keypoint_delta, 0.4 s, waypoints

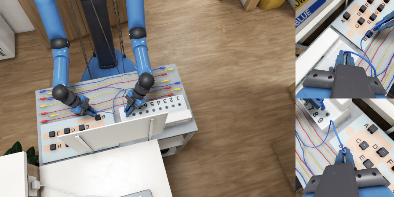R -256 1163 424, 55 82 -16, -27 0 -96, 12. L -67 1142 430, -41 82 -40, -69 0 72, 12. Base. Camera 1248, 3 91 41, 100 -3 0

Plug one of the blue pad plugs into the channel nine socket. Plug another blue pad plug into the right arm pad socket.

R502516501500499489506499511 L502518502505498490489498506 B500500500
